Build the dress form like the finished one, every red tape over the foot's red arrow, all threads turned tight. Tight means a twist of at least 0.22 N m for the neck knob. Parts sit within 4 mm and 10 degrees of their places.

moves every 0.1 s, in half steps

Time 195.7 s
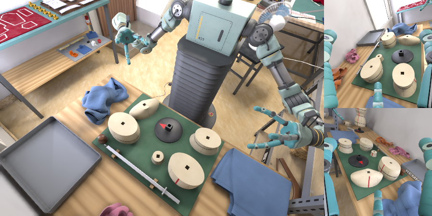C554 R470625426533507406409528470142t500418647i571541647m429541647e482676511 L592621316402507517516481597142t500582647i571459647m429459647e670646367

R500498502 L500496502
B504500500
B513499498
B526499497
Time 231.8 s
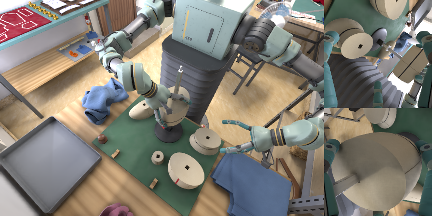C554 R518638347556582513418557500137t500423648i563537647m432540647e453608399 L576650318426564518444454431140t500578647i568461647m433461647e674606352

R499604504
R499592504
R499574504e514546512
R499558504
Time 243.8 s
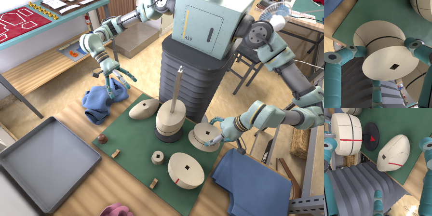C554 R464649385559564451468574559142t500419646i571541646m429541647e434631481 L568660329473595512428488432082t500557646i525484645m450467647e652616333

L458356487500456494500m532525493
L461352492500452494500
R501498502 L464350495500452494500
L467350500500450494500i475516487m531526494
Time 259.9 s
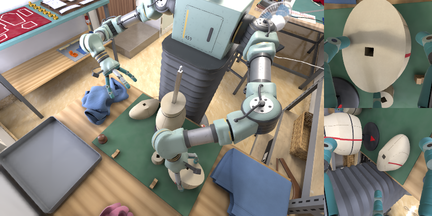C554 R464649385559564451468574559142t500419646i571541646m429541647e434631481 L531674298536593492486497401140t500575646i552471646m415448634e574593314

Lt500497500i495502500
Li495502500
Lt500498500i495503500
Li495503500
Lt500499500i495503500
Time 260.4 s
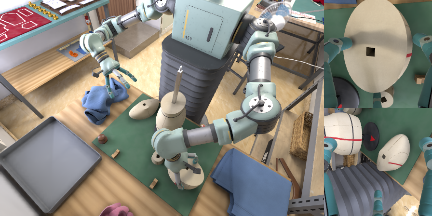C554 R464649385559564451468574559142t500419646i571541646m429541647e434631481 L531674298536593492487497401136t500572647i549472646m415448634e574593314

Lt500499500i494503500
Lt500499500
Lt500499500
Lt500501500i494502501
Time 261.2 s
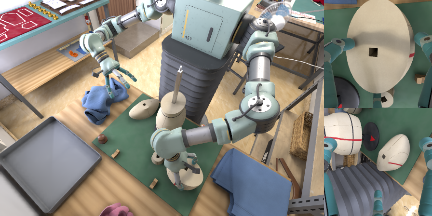C554 R464649385559564451468574559142t500419646i571541646m429541647e434631481 L531674298537593492486497401135t500574647i546475646m415449635e573593314

Li495502500
Lt500497501m502504503
Lt500487502i483508498m513510508
Lt500476502i472514494m525517512
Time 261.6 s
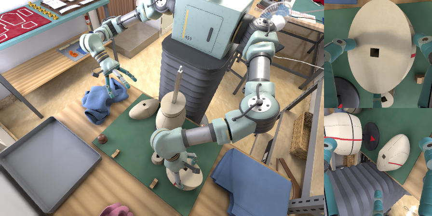C554 R464649385559564451468574559142t500419646i571541646m429541647e434631481 L531674298537592492486497401130t500571647i544477645m416449635e573593314

Lt500477502i470515494m527518513
L514532503490502483500t500484502i480509498m523516512
L514524501492500490500t500506499i510491504m511509508
L512514501495500497500t500522493i535476497m501503502
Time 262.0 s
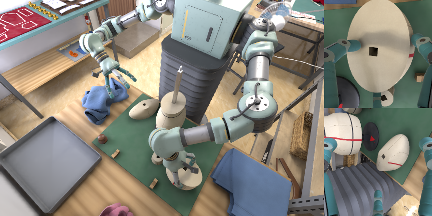C554 R464649385559564451468574559142t500419646i571541646m429541647e434631481 L530674298538592492485498401126t500571648i542480646m418450637e572593315

L511504499498498501500t500527490i542472493m497501500
L509492496497500503500t500521491i538476487
L502480499t500510495i519488491m498502501
L500472502t500505497i507496496
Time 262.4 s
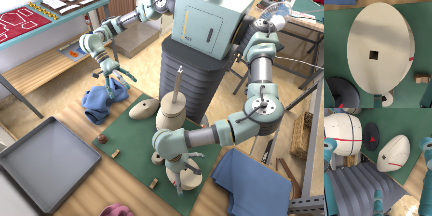C554 R464649385559564452468574559142t500419646i571541646m429541647e434631481 L531673297536593492486497401142t500597638i585451637m414451636e575592314

L499472504t500503498m500501500
L501478502t500500499m501500500
L502480500
L502486500500498500500
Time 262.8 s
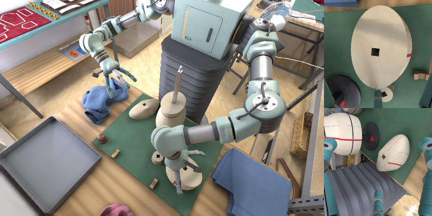C554 R464649385559564451468574559142t500419646i571541646m429541647e434631481 L531670297536593491485496401142t500598636i585451636m415451636e575590314

L502490500500496500500
L500494500500492500500
L500494498499488498500
L499496498499486498500
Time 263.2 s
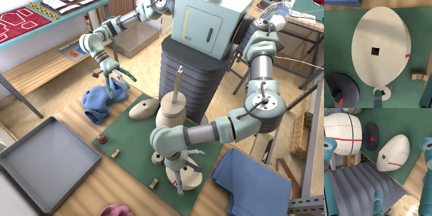C554 R464649385559564451468574559142t500419646i571541646m429541647e434631481 L531669297537592493490496401142t500598636i585451636m415451636e574589314

L499496498499484498500
L497498497497480497500
L497496497497478495500
L495496497497476495500
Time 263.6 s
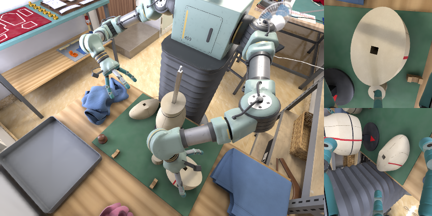C554 R464649385559564451468574559142t500419646i571541646m429541647e434631481 L530668297540592495501495400142t500598636i585451636m415451636e572589315

L495496497497476495500
L495496497497476495500
L497496497497476495500
L497496497499478496500
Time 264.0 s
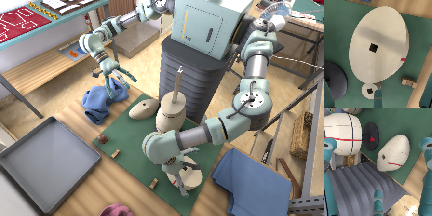C554 R464649385559564451468574559142t500419646i571541646m429541647e434631481 L529668296543590500514493401142t500598636i585451636m415451636e568590316

L497496497499480498500
L499496498499482498500
L499498498499484498500
L499498498499486498500
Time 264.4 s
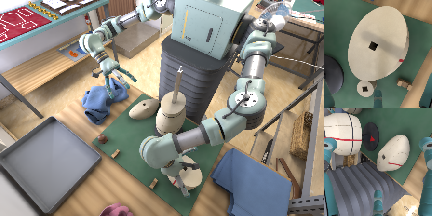C554 R464649385559564451468574559142t500419646i571541646m429541647e434631481 L528668296544590504523492403142t500598636i585451636m415451636e565591317

L499498498499486498500
L500496498499488498500
L500496500499490498500
L502496500499492498500
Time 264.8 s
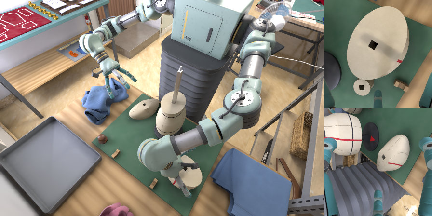C554 R464649385559564451468574559142t500419646i571541646m429541647e434631481 L527668295545589506529491405142t500598636i585451636m415451636e563592318

L502498500
L502498500498496500500
hold
L502498500500498500500
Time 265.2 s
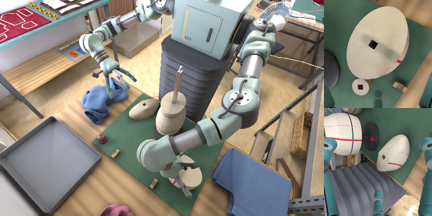C554 R464649385559564451468574559142t500419646i571541646m429541647e434631481 L527668295546589506531490406142t500598636i585451636m415451636e562592319

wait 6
L503496503
hold
hold
hold
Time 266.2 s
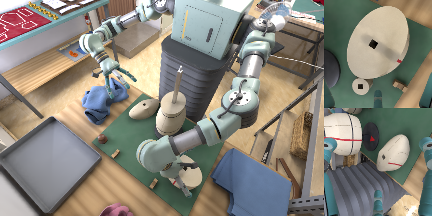C554 R464649385559564451468574559142t500419646i571541646m429541647e434631481 L527668295546589507532491406142t500598636i585451636m415451636e562592319

L504518501t500496503i494503504m505503504
L506536501500502500500
L514550501t500496503i495503504m505503504
L522552503t500496503i496502503m504502503
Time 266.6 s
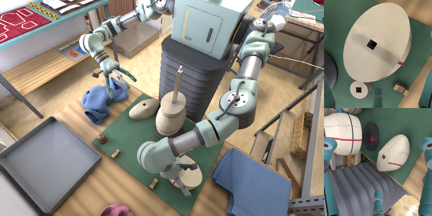C554 R464649385559564451468574559142t500419646i571541646m429541647e434631481 L527672295546589507531491405142t500594639i580454640m420454640e561595319

L524544504500500500500t500496503i497502503m504502503
L521534505t500496503i496502503m504502503
L514520503t500496503i496502503m504502503
Lt500496502i495503503m504503503
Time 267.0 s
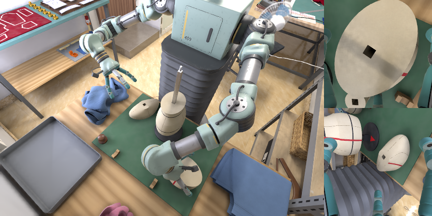C554 R464649385559564451468574559142t500419646i571541646m429541647e434631481 L530679295546589507531491405142t500589643i576456643m424456643e563599319

Lt500496502i495503503m505503503
Lt500496502i495503502m505503502
Lt500497502m505503502
Lt500497502i495502501m504502501
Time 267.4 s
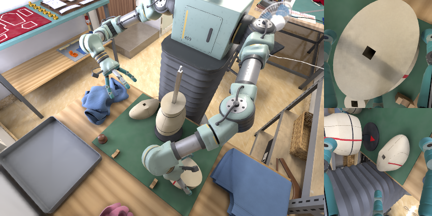C554 R464649385559564451468574559142t500419646i571541646m429541647e434631481 L530679295546589507531491405142t500584645i570460646m430460646e563599319

Lt500496501i495503500m505503500
Lt500495501
Lt500495500i496502500m504502500
Lt500495500i501500500m504502500
L504496501t500499500i501500500m504502500
Lt500502500m504502500
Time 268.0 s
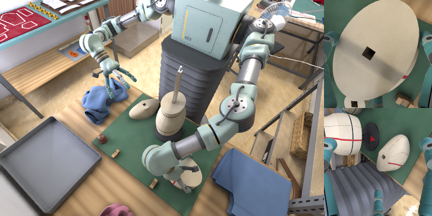C554 R464649385559564451468574559142t500419646i571541646m429541647e434631481 L530679295546589507531491405135t500579646i566462646m438464647e563599319

Lt500499500i498501500m501500500
Lt500487503i484509504m514508503
Lt500475504i469518504m529517502
Lt500468503i459524501m540523498
hold
Li461524500
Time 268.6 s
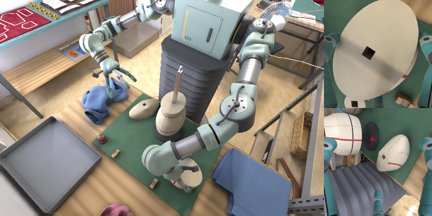C554 R464649385559564451468574559142t500419646i571541646m429541647e434631481 L531679295546589506531491405129t500575647i563462647m440466647e563599319

Li461525500
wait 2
L503482503m540521497
L503466503
L501438511500504500500
L501418521501508502500
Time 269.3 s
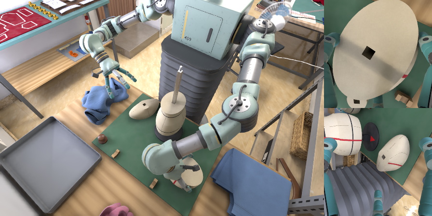C554 R464649385559564451468574559142t500419646i571541646m429541647e434631481 L531675296546589506531491405129t500575647i563463647m440466647e564596318

L499392531501516504500
L499374539502526507500m540520498
L498360543502536509500
L498354543502542509500
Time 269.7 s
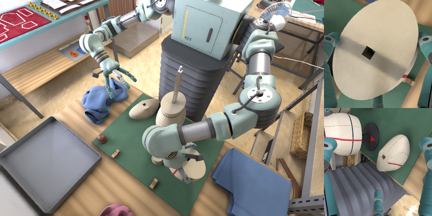C554 R464649385559564451468574559142t500419646i571541646m429541647e434631481 L530657301544590501519492402129t500575647i564463647m440466647e570582315

L498352541502546509500e533398500
L501350539502548509500
L501350537502548507500
L500350535500548506500
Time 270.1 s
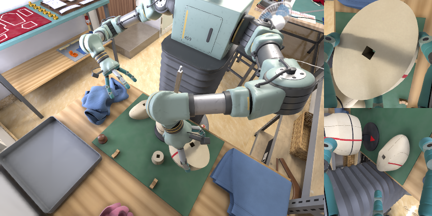C554 R464649385559564451468574559142t500419646i571541646m429541647e434631481 L529634306538592491494493400129t500575647i564463647m441466647e576566315

L499350537499548504500
L499350539499548504500
L498350541497548503500
L498352543498548501500
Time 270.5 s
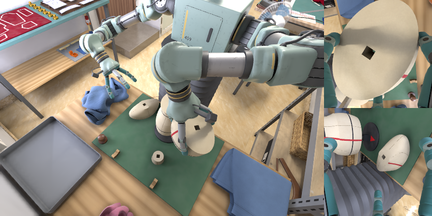C554 R464649385559564451468574559142t500419646i571541646m429541647e434631481 L528611312532593481468492406129t500575647i564463647m441466647e580548320

L497354547496548501500
L495356552496548499500
L495358561496548499500
L493362568495548497500
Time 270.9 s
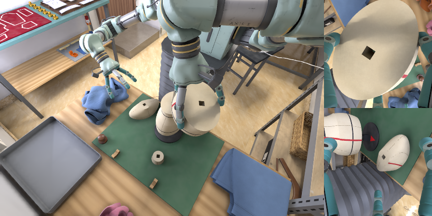C554 R464649385559564451468574559142t500419646i571541646m429541647e434631481 L527588319525593472444490418129t500575647i564463647m441466647e582532329

L490370580493548496500
L488380590493548496500
L483398603491548496500
L482418613491546494500m540519497e479446567
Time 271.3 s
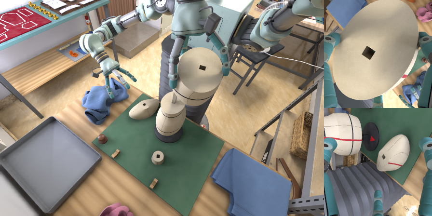C554 R464649385559564451468574559142t500419646i571541646m429541647e434631481 L524569332518591462424488436129t500575647i564463647m441466647e583518341

L480448615493538494500e470462556
L481476611495530495500
L485504593497520497500
L488522573497514497500
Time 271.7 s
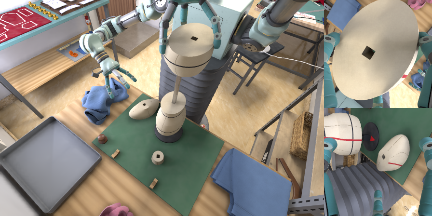C554 R464649385559564451468574559142t500419646i571541646m429541647e434631481 L520563350513589456413489451129t500575647i564463647m441465647e578513349

L494532548
L498532526
L501522513
hold
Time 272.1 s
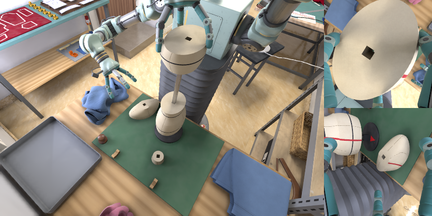C554 R464649385559564451468574559142t500419646i571541646m429541647e434631481 L519569356513588455412489454129t500575647i564463647m441465647e574514349

hold
hold
hold
L499504498502498500500
L495512495
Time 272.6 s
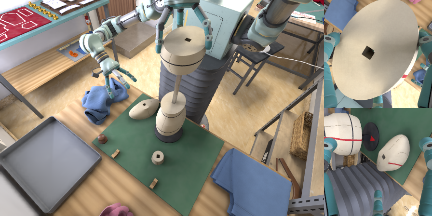C554 R464649385559564451468574559142t500419646i571541646m429541647e434631481 L519569356512588455412489454129t500575647i564463647m441465647e573515349

L495518495
L497522495500498500500
L500524498
L502526500
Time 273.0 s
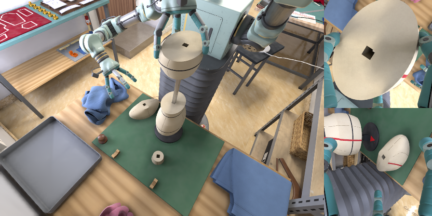C554 R464649385559564451468574559142t500419646i571541646m429541647e434631481 L517573355513589456412490453129t500575647i564463647m441465647e571517347

L504524501
L504526501
L504530501
L504536501
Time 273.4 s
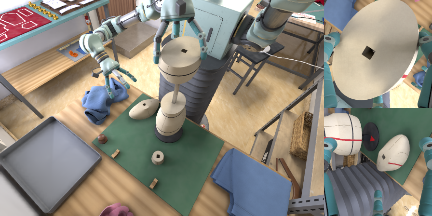C554 R464649385559564451468574559142t500419646i571541646m429541647e434631481 L517578355513589455412489453129t500575647i564463647m441465647e570520345

L504550501
L504568501
L502588500
L502604500
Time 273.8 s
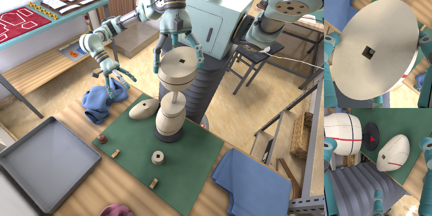C554 R464649385559564451468574559142t500419646i571541646m429541647e434631481 L517588355513589455412489453129t500575647i564463647m441465647e566525340

L502610500
L502610500
L504600501e461578468
L504588501
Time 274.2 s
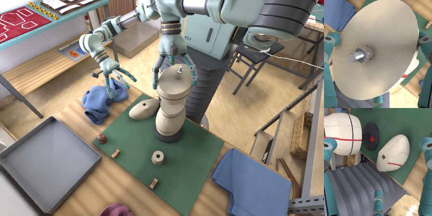C554 R464649385559564451468574559142t500419646i571541646m429541647e434631481 L517606354513589455412490453129t500575647i564463647m441465647e560537335

L504572501
L504558501
L501544502
L503532503
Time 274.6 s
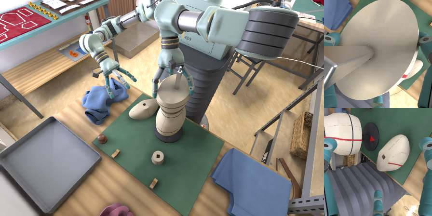C554 R464649385559564451468574559142t500419646i571541646m429541647e434631481 L517616354513589456412489453129t500575647i564463647m441465647e556545332

hold
L504508501
hold
hold
Lt500477503i469518503m530514501
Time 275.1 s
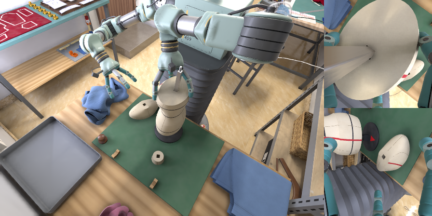C554 R464649385559564451468574559142t500419646i571541646m429541647e434631481 L517619355513589455412489453129t500575647i565463647m442464647e555547331

L502498500t500492502i489506503m510505502
Lt500501500i500499500m499500500
Lt500502500i501499500m498499500
L504496501t500503500i502499501m497499500
L503494503t500504500i503499501m497498500
L502482509t500510497i509495497m487493498
L500468516i507496497m487494497
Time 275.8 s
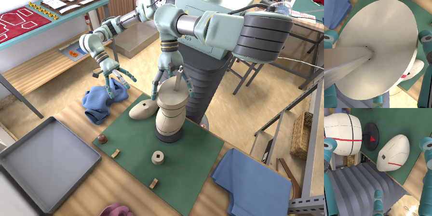C554 R464649385559564451468574559142t500419646i571541646m429541647e434631481 L517618355513589456412490453142t500582646i571459646m434460647e555546332

L502446523500502502500t500505497
L508426527499502504500m496499498
L521408522500504510500
L534400511500506516500
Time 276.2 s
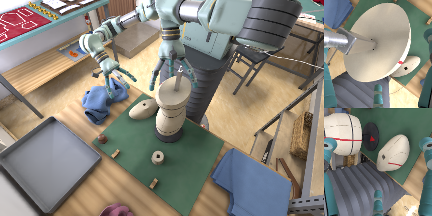C554 R464649385559564451468574559142t500419646i571541646m429541647e434631481 L517608359511589455412488454142t500587643i576457644m425457644e557539335

L546406491501506521500
L549418475501506521500
L544436464501506519500
L538454462500506516500
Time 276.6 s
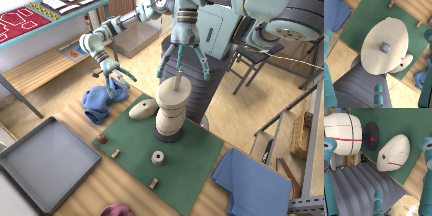C554 R464649385559564451468574559142t500419646i571541646m429541647e434631481 L524595356499590455412478457142t500588643i576457644m424457644e572532332

L526472471
hold
hold
hold
